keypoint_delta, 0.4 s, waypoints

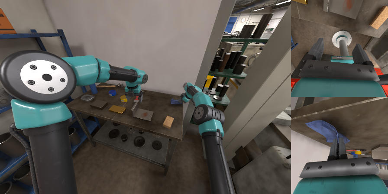R 352 592 789, -41 84 36, -44 17 -88, 3. L -75 396 554, 6 99 8, 96 -4 -26, 81. Camera 659, 0 57 82, 100 0 0

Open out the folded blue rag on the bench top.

R464439485510510485516508492 L502512489513490514536495537
